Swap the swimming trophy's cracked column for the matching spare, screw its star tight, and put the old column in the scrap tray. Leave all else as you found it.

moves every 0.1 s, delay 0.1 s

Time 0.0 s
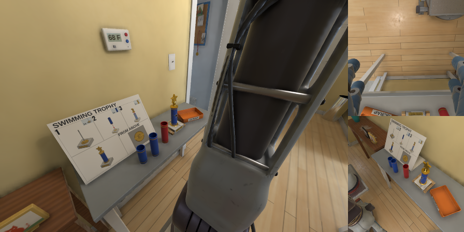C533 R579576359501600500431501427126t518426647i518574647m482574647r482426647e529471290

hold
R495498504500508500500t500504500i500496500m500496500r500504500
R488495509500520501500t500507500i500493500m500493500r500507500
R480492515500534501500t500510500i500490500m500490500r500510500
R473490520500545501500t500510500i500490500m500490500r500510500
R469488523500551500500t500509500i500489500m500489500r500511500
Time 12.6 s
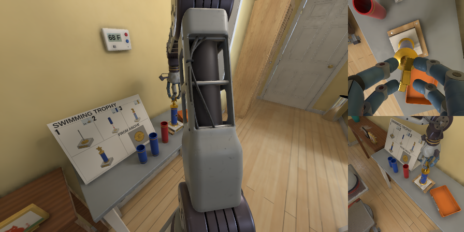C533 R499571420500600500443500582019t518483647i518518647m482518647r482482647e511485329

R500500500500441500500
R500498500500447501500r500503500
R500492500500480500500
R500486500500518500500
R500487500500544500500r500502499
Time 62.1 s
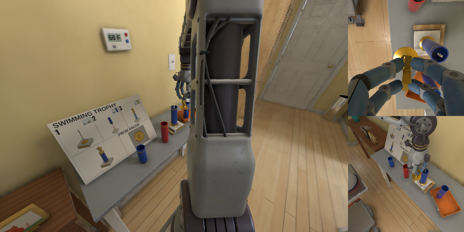C533 R510563410500600500427500568007t518491646i518514646m482510646r482487646e515479319

R470502529500497500500
R479501519
R489501510
hold
hold
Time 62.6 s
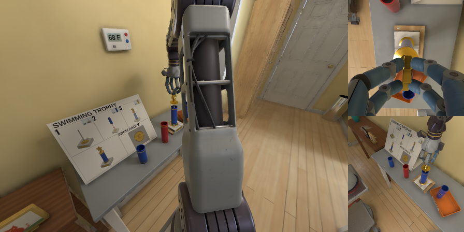C533 R499564420501600500424501565006t518491646i518514646m482510646r482487646e511484328

hold
R501505500
R501511501
R501513501
R500511501
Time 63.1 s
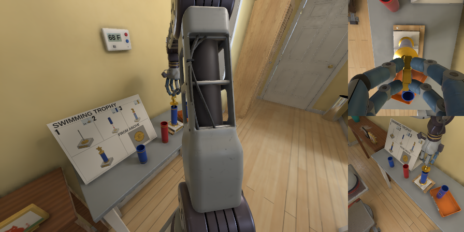C533 R499567421500600500424500565006t518491646i518514646m482510646r482487646e511484329

R500510500
R500510500
R500506500
hold
hold
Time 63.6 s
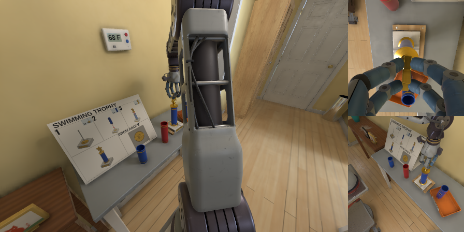C533 R499570421500600500424500565007t518490646i518513646m482510646r482487646e511485330

Rt500506497i500490496m500490496r500509496
R499501500t500501500i500499500m500499500r500501500
Rt500499500i500501500m500501500r500499500
R499500499500501500500
R499500500500511500500t500500499i500501500m500501500
R499499500500524500500t500500499i500501500m500501500r500500499
R499499500500540500500t500496499i500505500m500505500r500496500
R499499500500552500500t500493499i500505500m500508499r500493500
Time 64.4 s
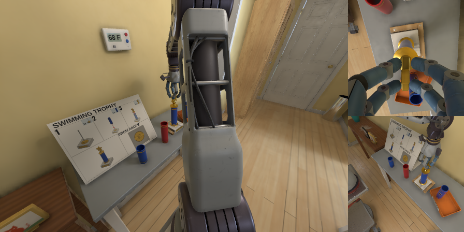C533 R499570420500600500442500581012t518487647i518515646m482512647r482485646e511485329

R500500500500558500500t500493500m500508500r500494501
R500500500500559500500i500501500m500504500r500498501
R500500500500559499500t500498500
R500500500500559499500t500503499i500495499m500494499r500505499
R500500500500559500500t500513496i500483494m500482494r500516494
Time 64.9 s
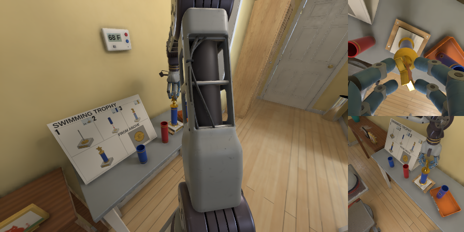C533 R499570420500600500541500591025t518478646i518519646m482520647r482480647e511485329

R500500500500559500500t500521491i500473487m500471486r500527487
R500500500500559500500t500521491i500473486m500470485r500527486
R500499500500552499500t500510496i500487494m500483492r500514494
R500492500500517500500t500504499i500494498m500490496r500506498
R499485500500478500500t500501500i500498500m500495498r500502500
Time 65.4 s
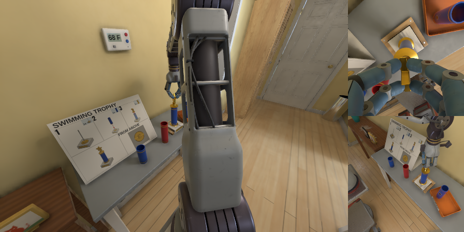C533 R499570420500600500598500518006t518486644i518509643m482512644r482490643e511485329

R500485500500452500500t500498501i500502501m500499500r500498501
R499493500500441500500t500492504i500513505m500512505r500489505
R500497500500438501500t500493503m500512504r500489504
R500499500500438501500
R501500500500438500500
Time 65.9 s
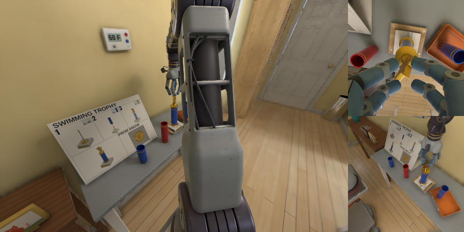C533 R499565420500600500545500589018t518482647i518516646m482517646r482483646e511484328

R500501500500438500500m500501500r500499500
R500500500500438500500
R500500500500438501500
R500500500500438501500
R500500500500438500500
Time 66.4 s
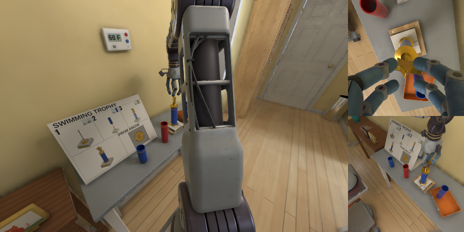C533 R499565420500600500439500579021t518481647i518518647m482519647r482481647e511484328

R500500500500438500500
R500500500500438500500
R500501500500438501500
R500502500500442501500
R500509500500463500500
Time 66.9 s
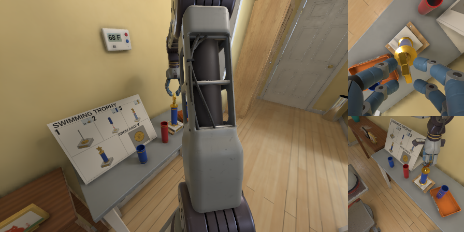C533 R499565420500600500402500480021t518481647i518518647m482519646r482481647e511484328

R500515500500489500500
R500513500500521500500
R500505500500546499500
R500501500500558499500
R500501500500560500500
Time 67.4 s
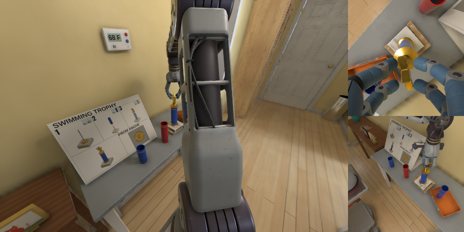C533 R499570420500600500400500501021t518481647i518518647m482519647r482481647e511485329

R500501500500561500500
R500500500500561500500
R500500500500560500500
R500500500500560500500
R499500500500560499500t501502499
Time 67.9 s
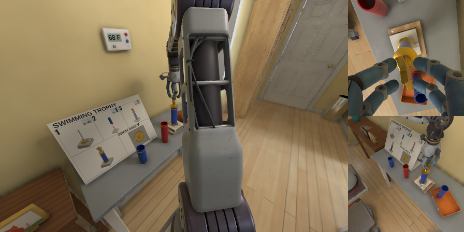C533 R499570421500600500455500589022t518480647i518518647m482519647r482481647e511485329

R499500500500560499500
R499500500500560500500
R500500500500560500500
R500500500500560500500
R500500500500561500500
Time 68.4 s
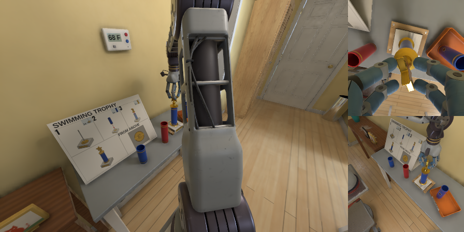C533 R499570420500600500558500582022t519481647i518518647m482519647r482481647e511485329

R500500500500561500500
R500500500500556499500t500502500
R500500500500536499500t499502500
R500500500500514500500
hold
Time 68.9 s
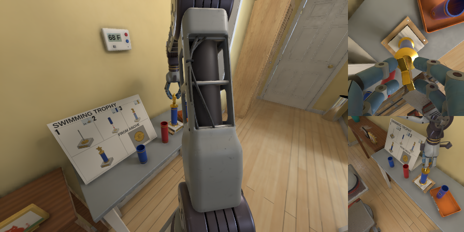C533 R499570420500600500600500509021t519482647i518518647m482520647r482481647e511485329

hold
R501493500500481500500m500498500
R501486500500460500500
R500486500500447500500t500500499m500499500
R500492500500441501500t500499500
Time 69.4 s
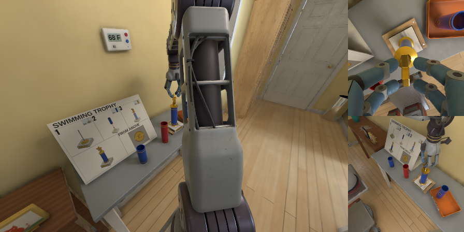C533 R499566420500600500585500553020t518483646i518518647m482518647r482481647e511484328

R500497500500439501500m500501500
R500499500500438500500
R500500500500438500500
R500500500500438501500
R500501500500438501500
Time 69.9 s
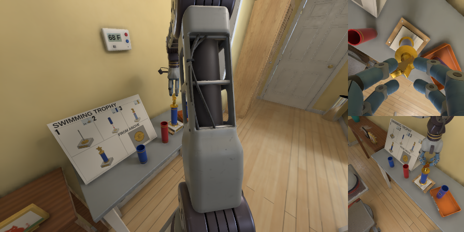C533 R499565420500600500501500600021t518481647i518518647m482519647r482481647e511484328

R500501500500438500500
R500500500500438500500
R500500500500438500500
R500500500500438501500
R500500500500438501500
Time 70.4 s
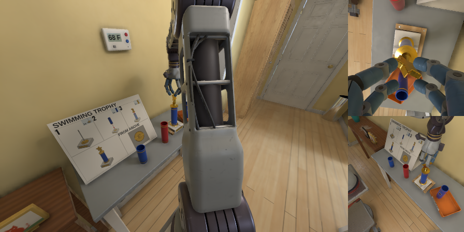C533 R499565420500600500410500544021t518481647i518518647m482519647r482481647e511484328

R500500500500438500500
R500502500500442500500
R500509500500462500500
R500516500500489500500
R500513500500522500500
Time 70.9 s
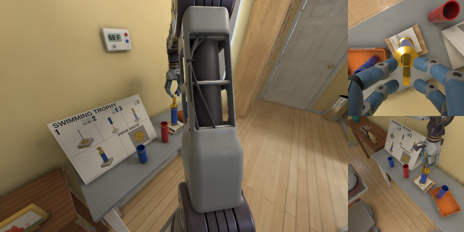C533 R499568420500600500409500458021t518481647i518518647m482519647r482481647e511484328

R500505500500547500500
R500501499500558500500
R500501500500560499500
R500500500500560499500
R500500500500561500500t501500500m500499500
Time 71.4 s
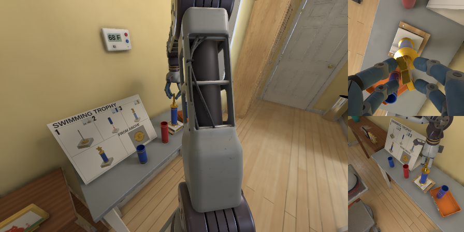C533 R499570420500600500409500542021t518481647i518518647m482520647r482481647e511485329

R500500500500561500500
R500500500500560500500m500498500
R500500500500560500500m500498499
R500500500500561500500
R500501500500561499500t500501500m500498499
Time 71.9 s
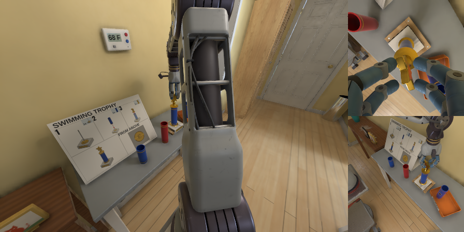C533 R499570420500600500496500600022t519480647i518518647m482519647r482481647e511485329

R500500500500560499500
R499500500500560500500
R500500500500561500500t500502499
R500500500500561500500
R500499500500553500500
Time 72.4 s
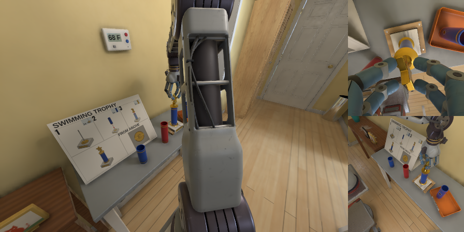C533 R499570420500600500587500549022t519481647i518518647m482519646r482481647e511485329

R500492500500517500500m500498500
R500486500500476500500
R500487500500450500500m500499500
R500492500500441500500t500499500m500501500
R500497500500439500500
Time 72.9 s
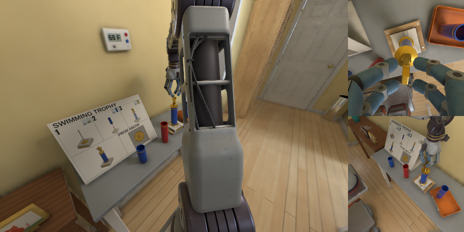C533 R499566420500600500578500562020t519482646i518518647m482518646r482481647e511484328

R500499500500438501500
R500501501500438501500
R500500500500438500500
R500500500500438500500
R500500500500438501500
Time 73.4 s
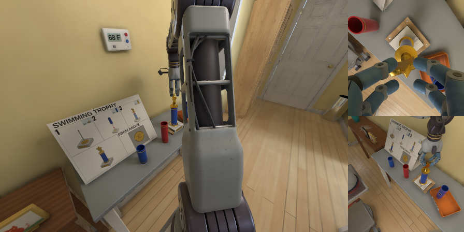C533 R499565420501600500479500598021t519481646i518518647m482519646r482481647e511484328

R500501500500438501500
R500500500500438500500
R500500500500438500500
R500500500500438500500
R500500500500438501500
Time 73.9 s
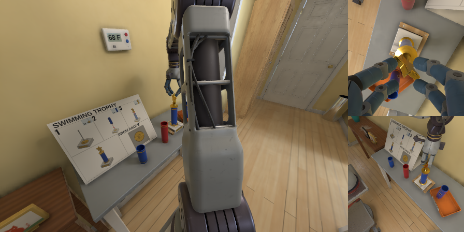C533 R499566420500600500403500523021t519481646i518518647m482519646r482481647e511484328

R500501500500442501500
R500509500500463500500
R500516500500489500500
R500513500500521500500
R500505500500546500500
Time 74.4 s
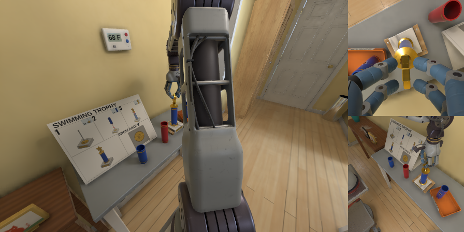C533 R499570420500600500405500470021t519481646i518518647m482519646r482481647e511485329

R500501500500558499500
R500501500500561499500
R500501500500561500500
R500500500500560500500t500501501
R500500500500560500500
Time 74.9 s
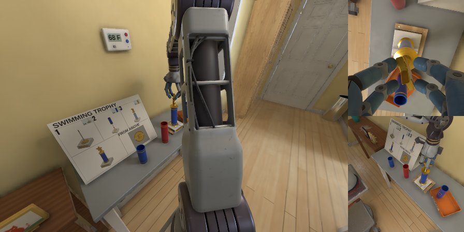C533 R499570420500600500421500561022t519480646i518518647m482520647r482481647e511485329

R500500500500561499500
R500500500500561500500t499502500m500498500
R500501500500560500500
R500500500500560500500
R500501500500561500500t500502499
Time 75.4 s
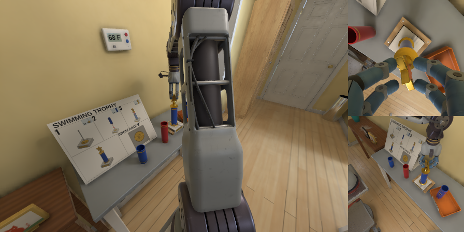C533 R499570420500600500517500598022t518481647i518518647m482519647r482481647e511485329

R500500500500561500500
R500500500499560499500
R500500500499560499500
R500500500500557500500
R500500500501537500500t501501499
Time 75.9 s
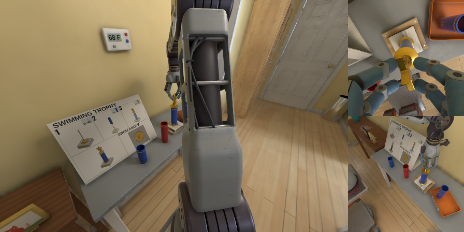C533 R499570420500600499595500530021t518481647i518518647m482519647r482481647e511485329

Rm500498499
hold
hold
R500492500500480500500
R500485500500459500500
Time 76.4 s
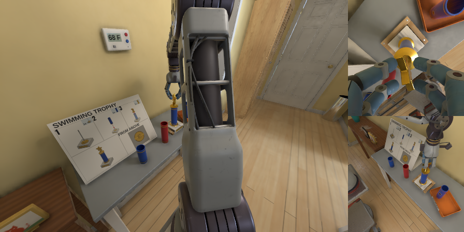C533 R499570420500600500599500511021t519481646i518518647m482519646r482481647e511485329

R500486500500445500500m500500501
R500493500500441500500t500499500m500501500
R500497500500439501500
R500499500500438501500m500501500
R500500500500438500500
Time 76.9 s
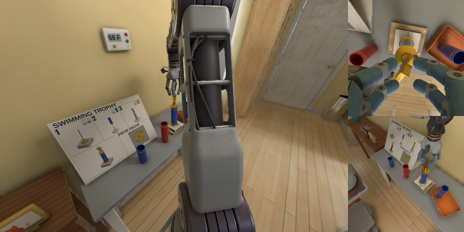C533 R499565420500600500543500590021t519481646i518518647m482518646r482481647e511484328

R500501500500438500500
R500500500500438500500
R500500500500438500500
R500500500500438500500
R500501500500438501500
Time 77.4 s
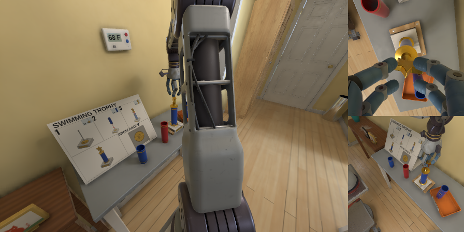C533 R499566420500600500437500578021t519481646i518518647m482519647r482481647e511484328

R500500500500438501500
R500500500500437500500
R500500500500437500500
R500502500500442500500
R500509500500463500500
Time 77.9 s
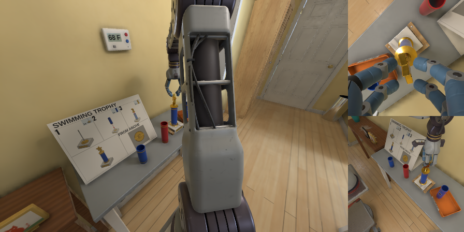C533 R499566420500600500403500477021t519481646i518518647m482519647r482481647e511484328

R500516500500490500500
R500513500500522500500
R500505500500547500500
R500501500500558499500
R500500500500560499500
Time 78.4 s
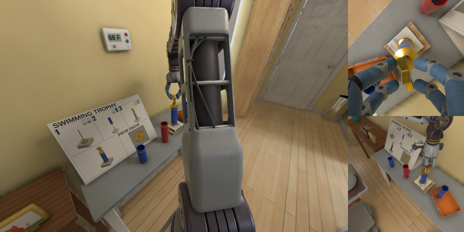C533 R499571420500600500400500499022t519481646i518518647m482520647r482481647e511484329

R500500500500561500500t499501501
R500500500500561500500m500499500
R500500500500561500500
R500500500500561500500m500498500
R501500500500561500500m500498499
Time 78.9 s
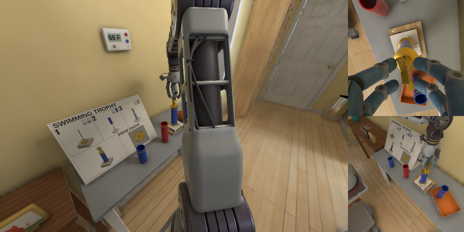C533 R499570420500600500463500593022t518480647i518518647m482520647r482481647e511485329

R500501500500561500500t500502499
R500501500500560499500
R500500500500560499500m500498499
R500500500500561500500
R500500500500561500500t501501499m500498500
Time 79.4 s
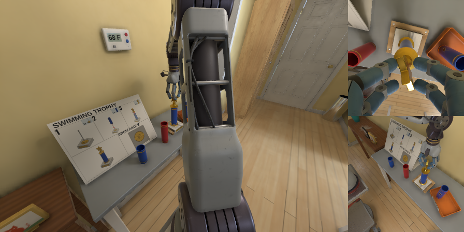C533 R499571420500600500557500582021t518481647i518518647m482519646r482481647e511485329

R500500500500561500500
R500498500500553500500
R500492500500516500500
R500486500500475500500
R500487500500450500500m500499500
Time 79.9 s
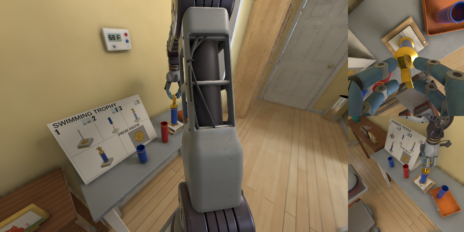C533 R499569420500600500596500528021t519482646i518518647m482518647r482481647e511484329

R500492501500441500500t500500501m500501500
R500497500500438500500
R500499500500438501500
R500500500500438501500t499499500
R500501500500438500500
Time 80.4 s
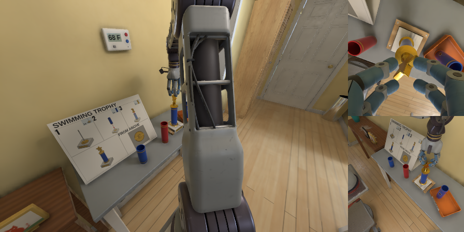C533 R499566420500600500522500598021t519482647i518518647m482519647r482481647e511484328

R500501500500438500500
R500500500500438500500
R500500500500438501500
R500500500500438501500
R500501500500438500500
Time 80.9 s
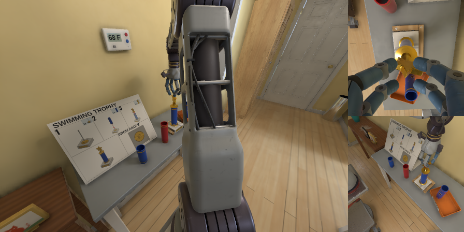C533 R499566420500600500421500562022t518481647i518518647m482519647r482481647e511484328

R500500500500437500500
R500500500500437500500
R500502500500442500500
R500509500500463500500
R500515500500490500500
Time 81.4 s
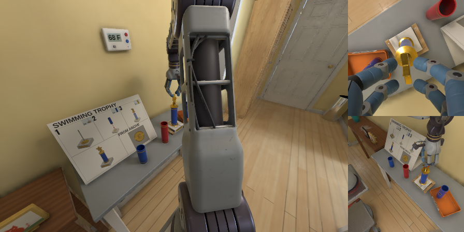C533 R499566420500600500408500461022t518481647i518518647m482519647r482481647e511484328

R500513500500522500500
R500505500500547500500
R500501500500558500500
R500500500500560500500
R500500500500561500500t501501500
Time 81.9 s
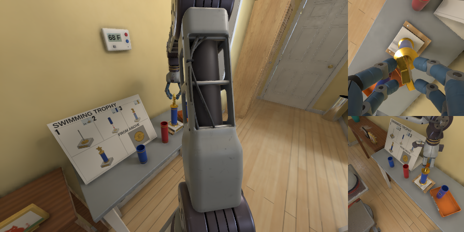C533 R499571420500600500402500520022t518480647i518518647m482520647r482481647e511485329

R500500500500561499500
R500500500500561499500m500498500
R500500500500561500500
R500500500500561500500
R500501500500561500500
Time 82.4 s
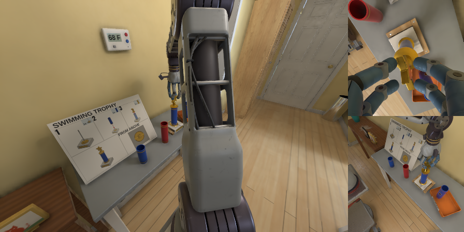C533 R499571420500600500474500596022t519481647i518518647m482519647r482481647e511485329

R500501500500560500500t500502499m500498499
R500500500500560500500
R500500500500561500500
R500500500500561500500
R500500500500561499500t499501500
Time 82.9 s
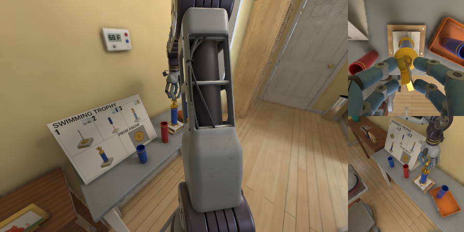C533 R499571420500600500574500568021t519481646i518518647m482519647r482481647e511485329

R500500500500557499500
R500500500500536500500
R500500500500514500500
R500500500
hold
